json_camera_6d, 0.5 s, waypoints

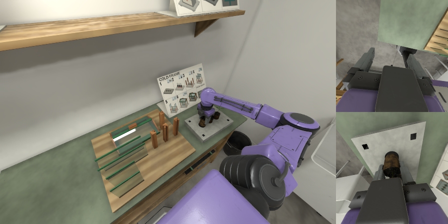R 233 48 779, 12 64 76, -53 -61 59, 43. L -563 259 173, 0 70 72, 80 -43 42, 94. Base. Head -37 46. Camera 684, 0 -70 -72
{"right": {"position": [0.233, 0.048, 0.779], "rotation": [-0.839, 0.476, -0.262, -0.529, -0.607, 0.592], "gripper": 0.043}, "left": {"position": [-0.563, 0.259, 0.173], "rotation": [-0.601, -0.574, 0.557, 0.800, -0.431, 0.418], "gripper": 0.094}, "base": [0.000, 0.000, 0.000], "head": [-0.644, 0.800]}

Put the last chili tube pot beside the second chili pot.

{"right": {"position": [0.233, 0.056, 0.788], "rotation": [-0.840, 0.476, -0.261, -0.529, -0.607, 0.593], "gripper": 0.038}, "left": {"position": [-0.563, 0.259, 0.173], "rotation": [-0.601, -0.574, 0.557, 0.800, -0.431, 0.418], "gripper": 0.094}, "base": [0.000, 0.000, 0.000], "head": [-0.643, 0.800]}
